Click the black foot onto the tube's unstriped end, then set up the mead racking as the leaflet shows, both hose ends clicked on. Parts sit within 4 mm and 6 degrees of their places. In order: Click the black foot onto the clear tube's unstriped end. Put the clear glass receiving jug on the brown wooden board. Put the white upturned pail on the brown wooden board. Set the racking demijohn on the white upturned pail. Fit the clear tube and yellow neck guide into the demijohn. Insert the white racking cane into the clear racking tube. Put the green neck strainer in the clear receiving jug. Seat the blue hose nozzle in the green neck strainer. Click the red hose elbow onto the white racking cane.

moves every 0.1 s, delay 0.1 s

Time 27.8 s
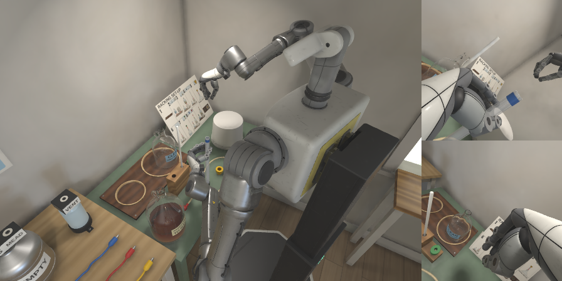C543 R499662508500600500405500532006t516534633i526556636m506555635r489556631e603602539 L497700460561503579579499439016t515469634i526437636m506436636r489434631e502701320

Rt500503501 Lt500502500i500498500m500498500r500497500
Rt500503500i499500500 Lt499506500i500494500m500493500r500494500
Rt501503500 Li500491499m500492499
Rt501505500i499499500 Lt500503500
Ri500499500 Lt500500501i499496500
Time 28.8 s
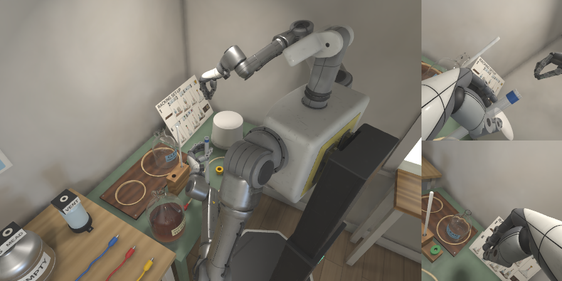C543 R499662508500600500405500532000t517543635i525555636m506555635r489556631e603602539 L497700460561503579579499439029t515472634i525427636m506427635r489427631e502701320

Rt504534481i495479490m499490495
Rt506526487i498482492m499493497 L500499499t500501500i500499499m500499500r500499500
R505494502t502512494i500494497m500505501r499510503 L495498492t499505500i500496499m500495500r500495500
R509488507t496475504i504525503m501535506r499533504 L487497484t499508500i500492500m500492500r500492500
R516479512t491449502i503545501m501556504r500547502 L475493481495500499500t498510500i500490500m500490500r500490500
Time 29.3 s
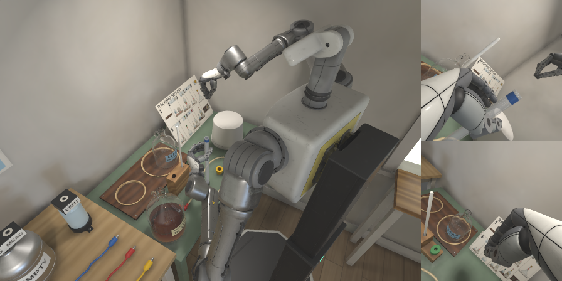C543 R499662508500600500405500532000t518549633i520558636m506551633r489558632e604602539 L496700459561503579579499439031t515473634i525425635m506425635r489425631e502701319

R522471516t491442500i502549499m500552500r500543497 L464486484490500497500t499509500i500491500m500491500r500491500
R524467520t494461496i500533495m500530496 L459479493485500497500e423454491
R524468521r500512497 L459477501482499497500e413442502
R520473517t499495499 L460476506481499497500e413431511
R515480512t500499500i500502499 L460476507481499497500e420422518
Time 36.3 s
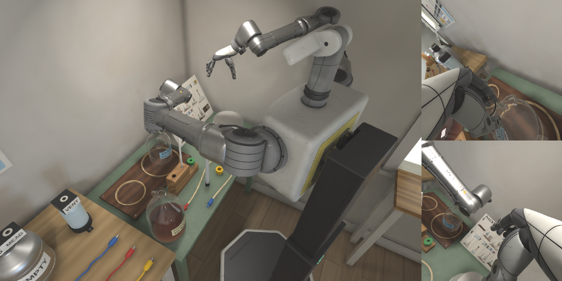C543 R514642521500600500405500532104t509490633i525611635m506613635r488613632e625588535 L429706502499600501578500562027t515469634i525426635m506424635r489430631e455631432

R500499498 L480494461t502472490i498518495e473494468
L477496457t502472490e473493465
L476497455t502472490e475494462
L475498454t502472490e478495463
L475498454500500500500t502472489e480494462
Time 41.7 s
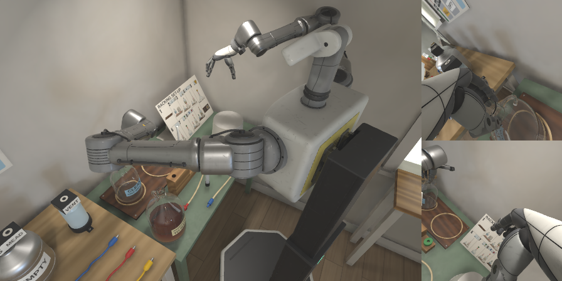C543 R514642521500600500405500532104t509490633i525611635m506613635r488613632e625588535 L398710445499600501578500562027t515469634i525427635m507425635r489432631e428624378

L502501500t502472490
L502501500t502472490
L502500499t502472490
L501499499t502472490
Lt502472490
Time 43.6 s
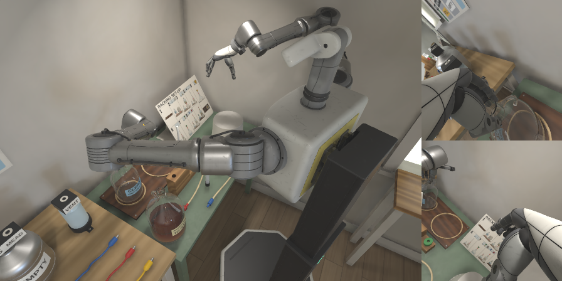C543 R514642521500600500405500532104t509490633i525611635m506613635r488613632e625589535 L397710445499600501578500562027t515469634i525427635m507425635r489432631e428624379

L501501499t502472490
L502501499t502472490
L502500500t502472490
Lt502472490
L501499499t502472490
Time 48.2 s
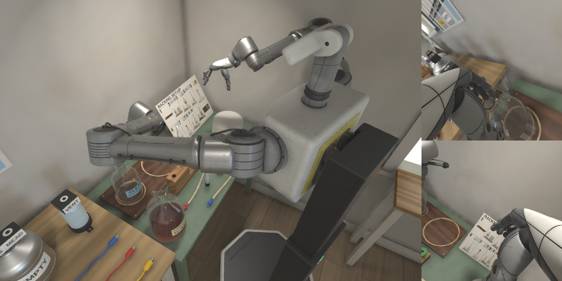C543 R508658522489599496411492544104t509490633i525611635m506613635r488613632e622603538 L405702455500600502586499552068t512490634i525406635m507405635r489407631e428620383

R493549502497513514500 L535490541501518498500t498511500i500490500m500490500r500489500
R498545502497513515500 L534490540502518498500t498511499i500493500m500489500r500490500
R503541502498513515500e513561489 L535491541502518498500t499509499i500492499r500491500
R511534502499512515500 L534492542502518498500e510499529
R519526503499511515500 L533495542502518498500e511500529
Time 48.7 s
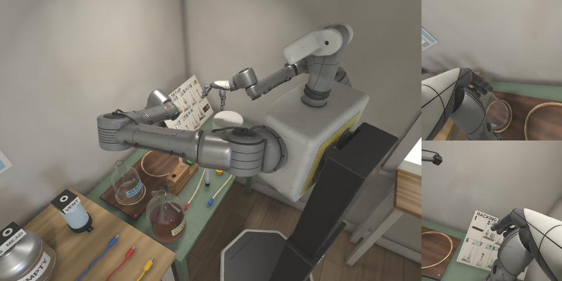C543 R504683523464593496428475564104t509490633i525611635m506613635r488613632e625634536 L423698477504600503598496521102t509508633i525391635m507389635r488390631e432619397

R528520506499512515500 L532496542502518498500i500499500e513502531
R537514508499512515500 L532499542502518498500e514504529
R542515511498512514500 L531502543502518499500e517506532
R543522515495513512500 L531506543502517499500e519510532
R541529519492514509500 L529508543502517498500e520511531
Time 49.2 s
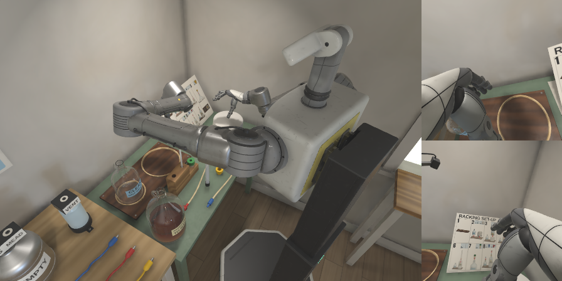C543 R518693527442581504451461578104t509490633i525611635m506613635r488613632e646653525 L440697500508600503599493488103t509510633i525387635m507388635r488387631e439620412

R538534522490514507500 L527512543502517498500e521513528
R534536523489513506500 L525515543503517498500e523515529
R532537522489513505500 L525518543503517498500e526518529
R530538522488513504500 L524521542503517498500e528520527
R529538522487512503500 L524523540503517498500e531522527
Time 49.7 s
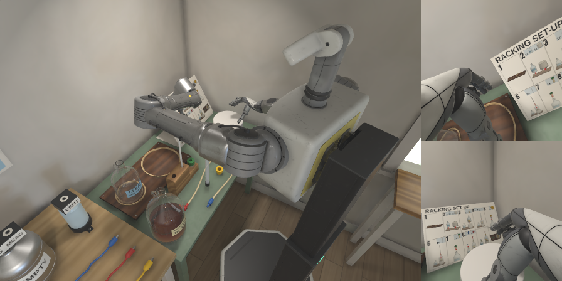C543 R538710539433574505477472593104t509490633i525611635m506613635r488613632e662661512 L455704524512599501590490457103t509510633i525387635m507388635r488387631e451626428

R527539523487512502500 L525524536503517498500e532523525
R526539523487512502500e504521481 L527524532504518498500e531523520
R523535520489510502500e503524479 L529525527505518497500e528523516
R518527514491508501500e500520483 L530523522506518497500e525522512
R510515508495505500500e498513490 L531521516507517497500e522521508
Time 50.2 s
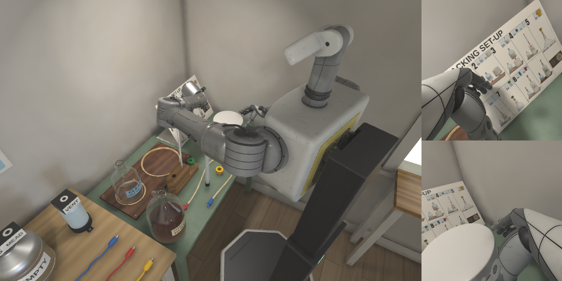C543 R552731552430571502497495600104t509490633i525611635m506613635r488613632e667669502 L470717544517599500571488430103t509510633i525387635m507388635r488387631e466636440

R504506503 L531521511507517497500
R501501500500501500500 L532520507506517497500
L533520504506517496500
L534519501507517496500
L534518497507517496500
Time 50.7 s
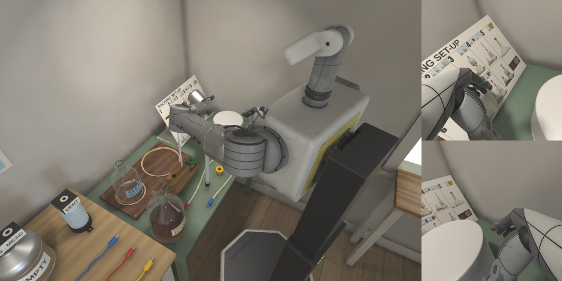C543 R554736554429571501502500600104t509490633i525611635m506613635r488613632e667673499 L488728551523597503544493410103t509510633i525387635m507388635r488387631e475646443

L530515495507515496500
L524512494505512496500
L515507495503507497500
L506503496
L501500497
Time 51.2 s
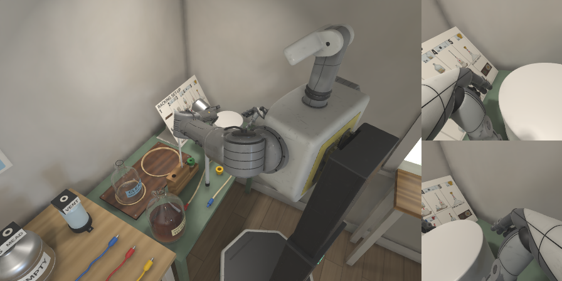C543 R554736554429571501502500600104t509490633i525611635m506613635r488613632e667673499 L502735551530595506520500402103t509510633i525387635m507388635r488387631e478652442

hold
hold
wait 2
L500499496
L499499495
hold
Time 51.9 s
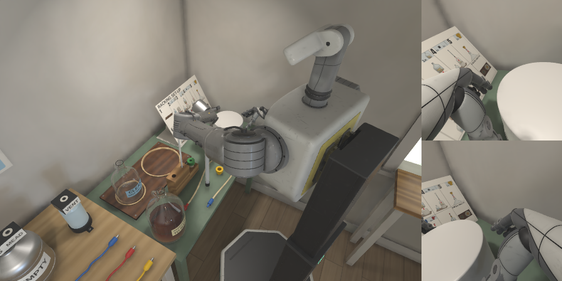C543 R554736554429571501502500600104t509490633i525611635m506613635r488613632e667673499 L502736550530595506521500402103t509510633i525387635m507388635r488387631e478653441

hold
hold
R495501498 L507500499501501500500
R489503496 L513502499
R486503496 L515503498
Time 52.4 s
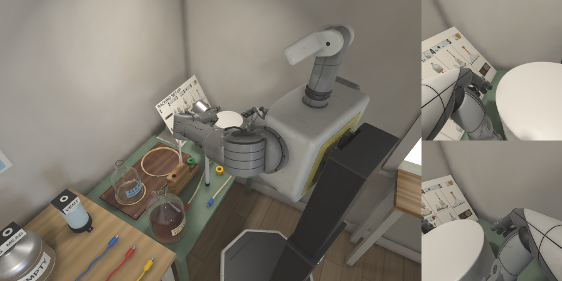C543 R553736554429571501502500600104t509490633i525611635m506613635r488613632e666673499 L504736550530595507520500402103t509510633i525387635m507388635r488387631e478653441

R487502497 L514502498
R490501498 L512501498e508500505
R493499498 L509499499e507498505
L506498499
R497498498
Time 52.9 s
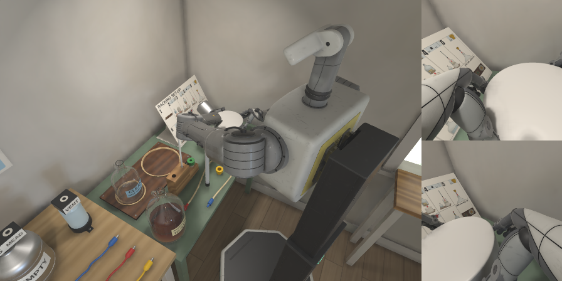C543 R548738553429571501502500600104t509489632i525612635m506613635r488613632e662676500 L509737550530595507520501402103t509511633i524386634m507388635r488387631e481655442

Li501502501
Lt500498501
R498497499t500503501 L502497498
R498491499 L502491497i501503501
R497483499t501504501 L502483498t500496501i502504501
R493473499t501505501i502499500e499485516 L497474499
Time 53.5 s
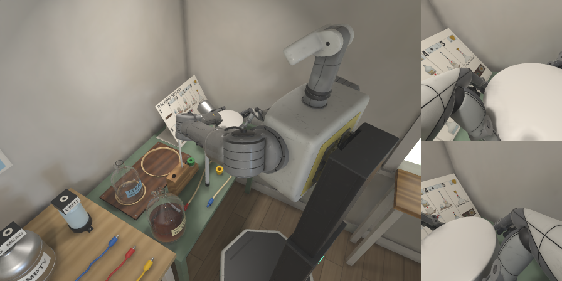C543 R548736553429571501502500600104t509488632i524613635m506613635r488613632e662676500 L509735550530595507520501402103t509511633i524386634m507388635r488387631e480654442

R486467500t501506501e494482521 L490468500
R473468504 L477468502i502504502
R461471506500499500500 L464471504500500500500t500497501i502505502
R454473503500498500500 L458474499500499500500t500497501i502506502
R452473497500497500500e463497523 L457475492500498500500i502506502
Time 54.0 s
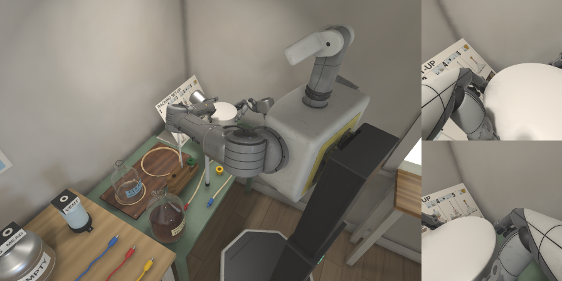C543 R535722555429571501502500600104t509490632i525613635m506613635r488613632e657670509 L497721552530595507521501402103t509511633i524386634m507388635r488387631e472644441

R453474489500496500500i502499500e463498520 L458475483500497500500i502506502e472478486
R455475483501496500500i502498500e463500516 L460477476500497500500i502506502e469480481
R456477478501496500500e463502513 L461478472500496500500i502507502e468483475
R457479476500495500500 L462480469500496499500t501496501e469485473
R458480475500494500500 L464481467500496499500i502507502
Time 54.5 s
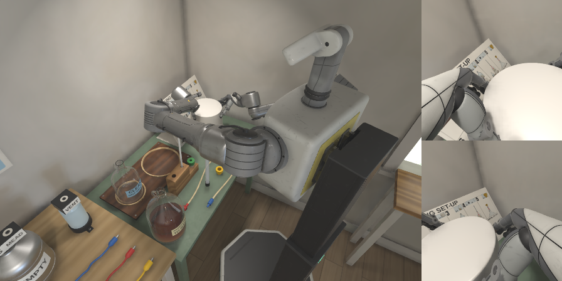C543 R513711548430571496495500600104t509490632i525613635m506613635r488613632e639670518 L474710543529595510528501404103t509511633i525387635m507388635r488387631e455633431

R459480473500495501500 L465482465500496499500i502507502
R460481472500495501500i501498500e461504506 L466483464499496500500i502508502
R459482471500495500500e460501506 L465484464499496500500i502509502
R458485471500495500500i500498500e458502503 L465486464500496499500t501495501i502510502
R458488470500495500500i500499500e457503499 L464489464500497499500i502511503
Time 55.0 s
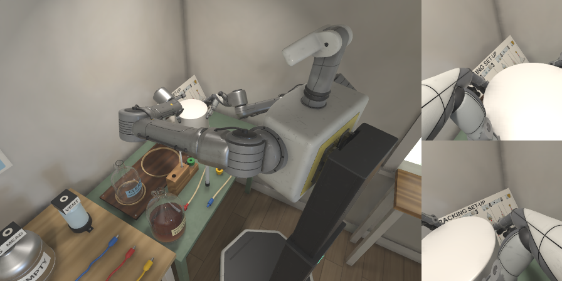C543 R492702535431571490485500599104t509490632i526612635m506613635r488613632e621671521 L454701526528595512537501407103t509511633i525388635m507388635r488387631e440627413

R457492470500495501500e456505496 L464494463500497500500i502512503
R457497470500496501500i501500499e455506493 L464499464500497500500t501494501i502513503
R458505471500497500500i501501499e455509489 L464506466499497499500t501493502i502513503
R458511473500497500500e456511484 L465513469499498499500t501494501
R461520475i501502499e460513480 L467522472500499500500t501496501
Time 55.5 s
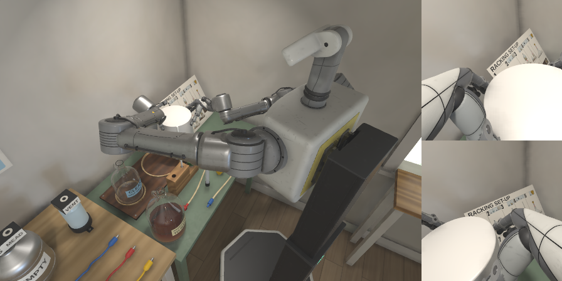C543 R470702520432571484477500597104t509489632i525612635m506613635r488613632e600674519 L433701508528595514544500410103t509510632i525390635m507388635r488387631e431623395

R464528477i501502499e463515476 L470530475
R467534479i501503498e466516473 L473535479
R470536481e468516472 L475538481
R473536484e471514472 L478537484
R477533486500501501500i501504498 L482534487
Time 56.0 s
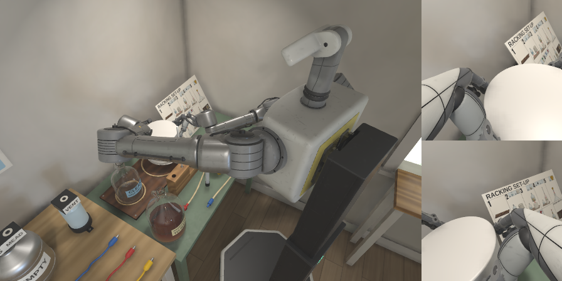C543 R453719509432572483476500597104t509489632i525613635m506613635r488613632e582681507 L416719496528595514545500411103t509510632i524390635m507388635r488387631e431627390

R486526491i501504498 L491527492i503512503e506518512
R494519495i501504498 L499520495
R498509498i501504498 L504511497
Ri501504498
Ri501504498 Li502511502
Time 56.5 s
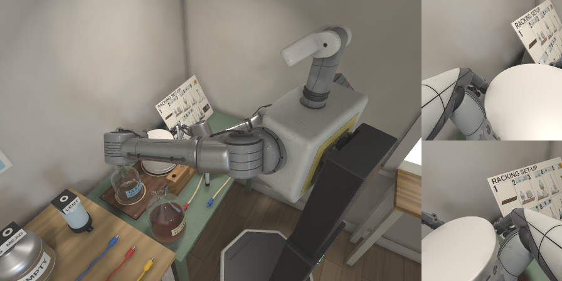C543 R448731506432571483476500597104t509490632i525614634m506613635r488613632e576686498 L411730493528595515545501411103t509510632i525391636m507388635r488387631e433634393

Ri501504498
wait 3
Ri501505498
hold
Li501510502
Ri500499500
Ri499497501
Ri499497501
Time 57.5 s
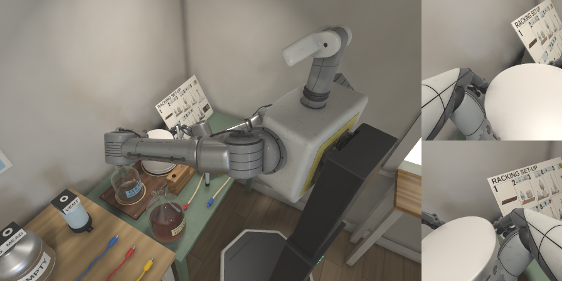C543 R448731506432571483475500597104t509490632i526615634m506613635r488613632e576686498 L410730493527595514545501411103t509510632i525392636m507388635r488387631e433634393

hold
hold
hold
Ri500499500
hold
hold
hold
Ri501500500
hold
hold
hold
hold
Li502510502
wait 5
Ri501500499
hold
Ri501501499
hold
R500499500i501502499 L507499499
R500502499i501503498 L507502499
R500505499 L507506499
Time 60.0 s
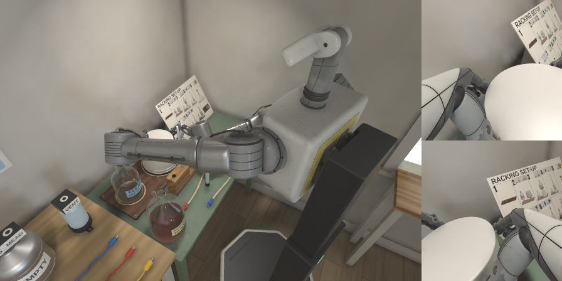C543 R448731506432571483476500597104t509490632i525612635m506613635r488613632e576686498 L410730493527595514545500411103t509510632i524392636m507388635r488387631e433634393

R500506499i501504498 L507507499i503510502
R499505500 L506506499
Ri501504498
Ri501504498 L507500499
hold
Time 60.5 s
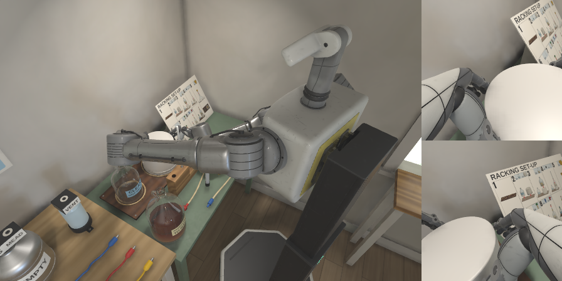C543 R448734506432571483476500597104t509490632i525613634m506613635r488613632e576687497 L411733493527595514545500411103t509510632i525392636m507388635r488387631e433636394

Ri501505498
Li502511502
hold
Ri500503498
Ri499499500
Ri499498501
hold
Ri500499500
Li501510502
Ri500498501
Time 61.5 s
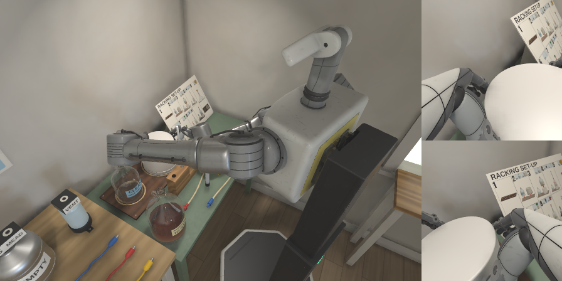C543 R448734506432571483475500597104t509490632i525614634m506613635r488613632e576687497 L411733493527595514545500411103t509510632i525392636m507388635r488387631e433636394

hold
hold
hold
Ri501497501
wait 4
Li502511502
hold
Ri500497501
hold
hold
R507498502 L498499496
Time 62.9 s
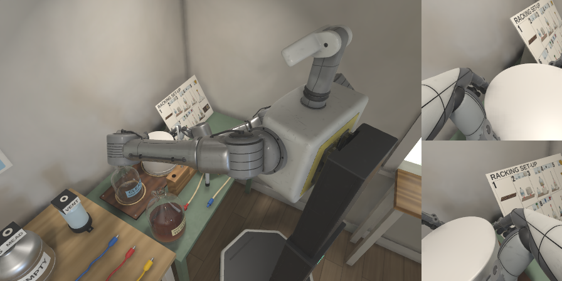C543 R448734506432571483476500597104t509490632i525613635m506613635r488613632e576687497 L411733493527595514545500411103t509510632i524392636m507388635r488387631e433636394

R514497504e510499506 L492498494
R514494505i500499500 L492493494i501507502
R510491503t500499500i500502499 L495490496t500502500i500500501
R505493501t499497500 L498492498t499503500i499489498
L501495499i499488497
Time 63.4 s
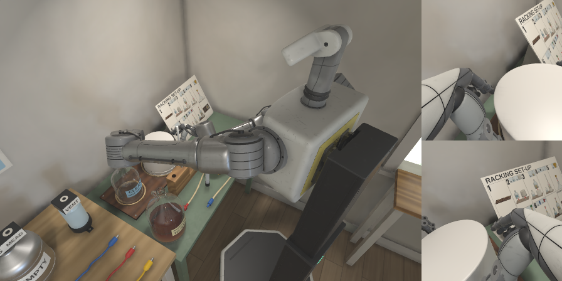C543 R452731507432571483476500597103t509493633i525611635m506613635r488613632e580687500 L407731492528595514544501410098t509508633i526400638m507388635r488387631e433636393

Rt500498500 Lt500501500i499490497
hold
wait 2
R502499500 L503498500
R503499501 L505498501
hold
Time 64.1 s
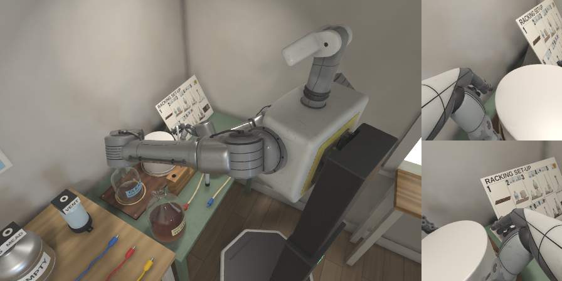C543 R453731507432571483477500597104t509490633i525612635m506613635r488613632e580687500 L406731492528595514544501410103t509510633i525391636m507388635r488387631e433636393

hold
hold
Re499504495
Re501515481
Re502524467
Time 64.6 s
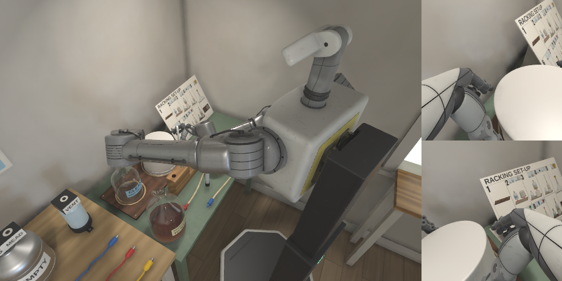C543 R453731508432571483477500597104t509490633i525612635m506613635r488613632e581687499 L407731492528595514544501410103t509510633i525391636m507388635r488387631e433636393

Re500526460
Re497523457
R501499500e493520454
Re490516453
Re487513453
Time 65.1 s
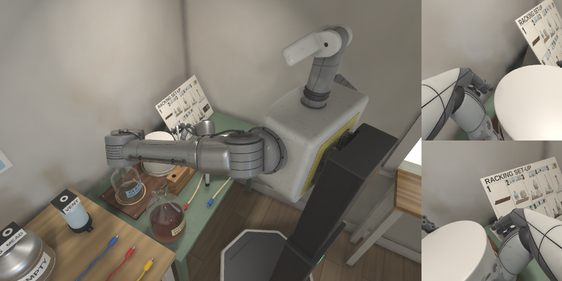C543 R453731508432571482476501597104t509490633i525612635m506613635r488613632e581699480 L407731492528595514544501410103t509510633i525391636m507388635r488387631e433636393

R502497500e487508460 L503496500
R503487500e493502484 L502486499
R506477499e503498509 L503475497500500500500
R517475496499499502500e519500523 L508468490501499498500
R530481491498498504500e536503528 L516467480503498495500
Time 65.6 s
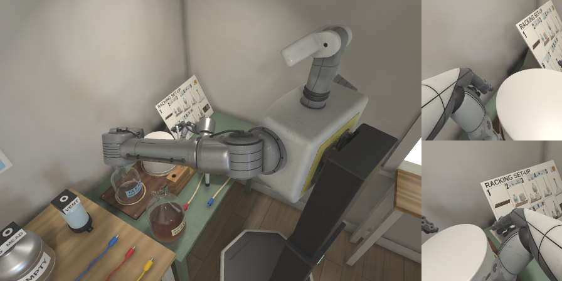C543 R454726508432571483476500597104t509490633i525612635m506613635r488613632e579703467 L407726492528595514544501410103t509510633i525391636m507388635r488387631e432631392

R542492485496497506500e551505526 L526472469505497492500e489487454
R549502481495496507500e557508512 L534479461506497490500e492503440
R552508479495495507500e559510498 L537483457507496488500
R552509478495495507500e559508490 L537484457507496488500
R551510477494495507500e557505487 L535484458507497488500
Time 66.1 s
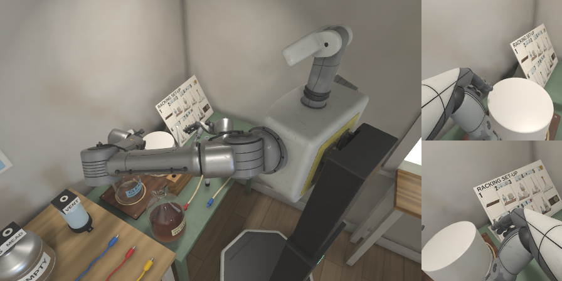C543 R475723500426563476471503596104t509490633i525612635m506613635r488613632e605707474 L419713476539589524549502413103t509510633i525391636m507388635r488387631e427627365

R549511475494494507500e556502486 L532484457507497488500
R546511472494493507500 L527485454507497489500
R543510467494492506500 L522486451507498491500
R539510462493492506500 L514487448507498492500
R535511459493491506500 L507488447506498493500
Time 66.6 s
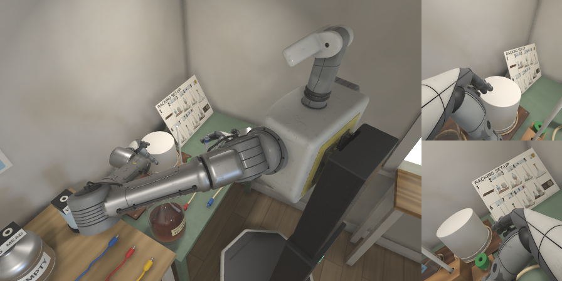C543 R499728485423551462461509592104t509490633i525612635m506613635r488613632e634708465 L434704453552577537555503417103t509510633i525391636m507388635r488387631e433629334

R530511457493490506500e534491489 L499489446505499495500
R525511455493490505500e528491492 L494492447505499497500e510461477
R520510453493490505500e521494492 L490496448505498497500
R513510450493489506500 L490503447504497497500
R501509449493489507500 L492511447505496496500
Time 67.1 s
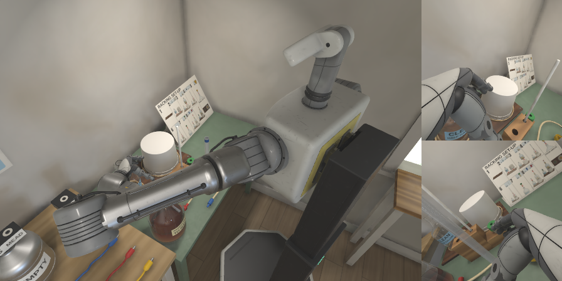C543 R514733461426538444445515582104t509490633i525612635m506613635r488613632e651705457 L432699426555569547558508419103t509510633i525391636m507388635r488387631e439612317

R490507451494490508500 L497521448505495494500
R477504454495492509500 L501529452505493492500
R467503460495493509500 L504534456505492491500
R459501466496495509500 L508538459505492491500
R455499471497496509500 L511541462505491491500
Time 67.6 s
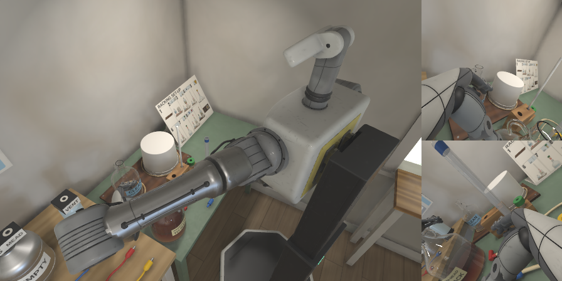C543 R506736435432521429431513571104t509490633i525612635m506613635r488613632e644709449 L430710400557558559568508427103t509510633i525391636m507388635r488387631e444613310

R453498475497497510500 L513542466505491490500
R451497478498498510500 L515541469504492490500
R450496481498499508500 L513533477503493492500
R451496483499500508500 L510524484502495495500e503523501
R461497488499500506500 L505511493501497498500e500512503
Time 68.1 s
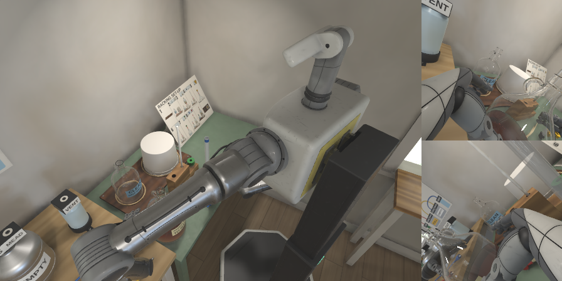C543 R481734422434505425425504566104t509490633i525612635m506613635r488613632e617714441 L436730384555542572579501438103t509510633i525391636m507388635r488387631e446630308

R473497492499500504500 L503503498
R487497497
hold
hold
R501499500
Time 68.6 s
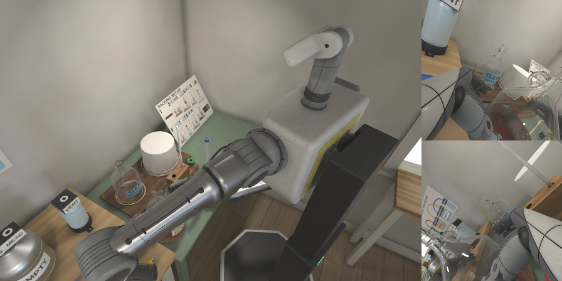C543 R468733418434500425425500566104t509490633i525612635m506613635r488613632e603713438 L437733382554541574580500441103t509510633i525391636m507388635r488387631e446633309

hold
hold
L500499501
R500500500 L499499501
hold
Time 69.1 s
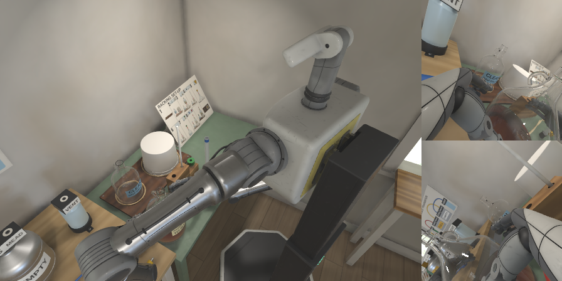C543 R468733418434500425425500566104t509490633i525612635m506613635r488613632e603713438 L437733382554541573580500441103t509510633i525391636m507388635r488387631e446633309

L500499500
hold
hold
hold
Re499499506
Re500500511
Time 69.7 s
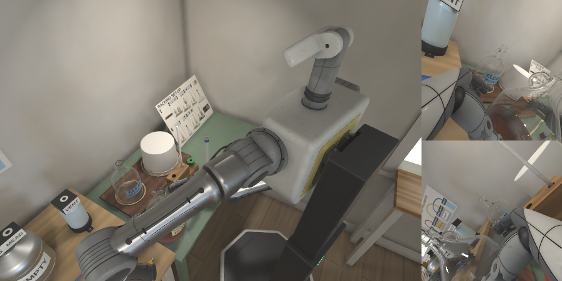C543 R467734418434500425425500566104t509490633i525612635m506613635r488613632e603713438 L436733382554541573580500441103t509510633i525391636m507388635r488387631e446633309

Re500500513
Re500500512
Re500499512
Re499499512
hold
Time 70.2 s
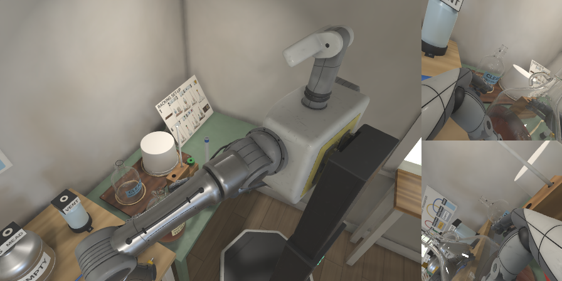C543 R467733418434499425425500566104t509490633i525612635m506613635r488613632e603713444 L436733382554541573580500441103t509510633i525391636m507388635r488387631e446633309

Re499500511
Re498499514
Re497499514
Re497498515
Re495497519
